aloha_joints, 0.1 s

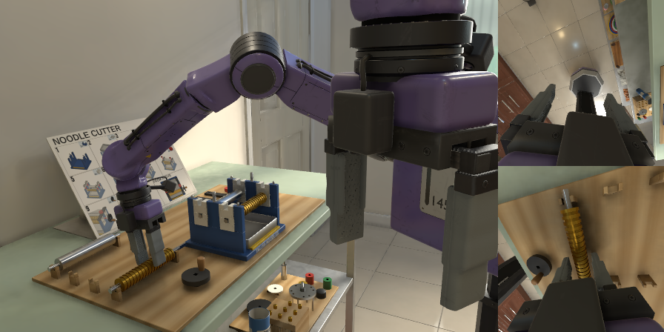R joints 123 6 -36 80 57 -74 -60, 503 -462 49, -10 15 -98, 52 -84 -17, 40. L joints 151 33 51 97 -8 -107 80, 462 157 317, 0 0 -100, 0 -100 0, 94. Torso joints 744. Base. Camera 673 349 456, -44 -86 -26, -89 46 -4
[2.631, 0.567, 0.889, 1.686, -0.146, -1.869, 1.389, 1.00, 2.150, 0.097, -0.637, 1.398, 0.996, -1.296, -1.054, 0.42, 0.744, 0.000, 0.000, 0.000]

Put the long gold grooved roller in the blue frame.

[2.631, 0.567, 0.889, 1.686, -0.146, -1.869, 1.389, 1.00, 2.128, 0.100, -0.624, 1.402, 0.996, -1.262, -1.071, 0.42, 0.744, 0.000, 0.000, 0.000]
